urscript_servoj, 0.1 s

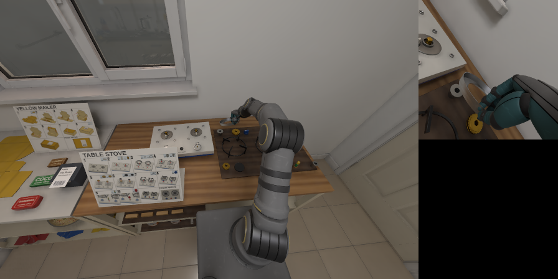R joints 18 38 8 80 21 30 -41, 627 -61 191, 0 0 -100, 97 23 0, 0, tips 12 35 104, 20 44 105, 4 46 105. Torso joints 585. Base. Head -6 49. Camera 18 150 755, 66 -7 -75, -10 -100 0
servoj([0.3083, 0.6574, 0.1455, 1.4031, 0.3657, 0.5222, -0.7168])
rq_move(255)
set_thumb([0.012, 0.035, 0.104])
set_index([0.020, 0.044, 0.105])
set_middle([0.004, 0.046, 0.105])
set_torso([0.585])
set_base([0.000, 0.000, 0.0000])
set_head([-0.0992, 0.8509])

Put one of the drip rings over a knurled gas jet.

servoj([0.3090, 0.6571, 0.1464, 1.4034, 0.3665, 0.5207, -0.7179])
set_thumb([0.013, 0.047, 0.099])
set_index([0.018, 0.036, 0.101])
set_middle([0.004, 0.037, 0.099])
set_base([0.001, 0.060, -0.0010])
